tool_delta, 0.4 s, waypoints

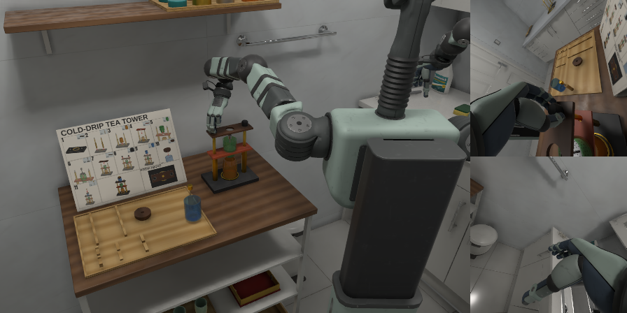R 612 451 1178, 0 100 0, 1 0 100, 81, tips 13 -10 103, 18 89 104, 3 90 105, -11 90 102. L -75 630 1235, 0 100 -1, 32 1 95, 19, tips 18 -23 104, 20 -56 106, 4 -54 105, -9 -34 49. Base. Camera 879, 0 52 85, 100 0 0

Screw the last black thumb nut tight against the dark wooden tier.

R500500500 L500500500500498445509t499504500i499496500m500496500r500500500 B500500500
